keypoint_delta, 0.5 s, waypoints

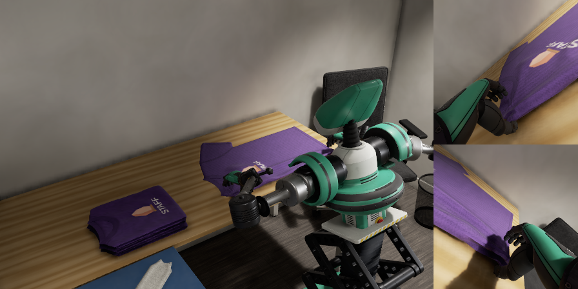R 554 1176 1931, -17 95 25, -51 -30 81, 61, tips 15 9 125, 21 85 125, 4 85 126, -13 85 121, -28 87 109. L 41 1175 1619, -16 96 24, 49 29 -82, 60, tips 15 -9 125, 21 -84 125, 4 -84 125, -13 -84 122, -27 -84 111. Base. Camera 1209, -2 50 86, 100 4 0

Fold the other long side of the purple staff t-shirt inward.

R500497503507501490501503498t500500499i500499500m500501499r500500500l500500500 L497495502506499491506505493t500500500i500499500m500499501r500501500l499497498 B500500500
